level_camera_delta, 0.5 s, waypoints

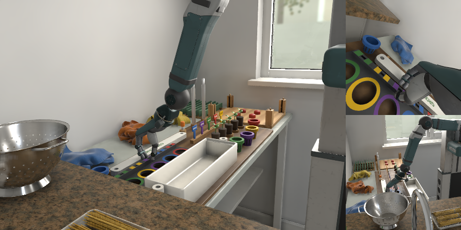R -100 374 877, -1 100 -1, -84 0 55, 19, tips 15 29 125, 21 64 126, 4 64 126. Base. Camera 427, -1 26 97, 100 4 0

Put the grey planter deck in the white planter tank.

R501507500500500500481t500508498i500493499m500494499 B500500500
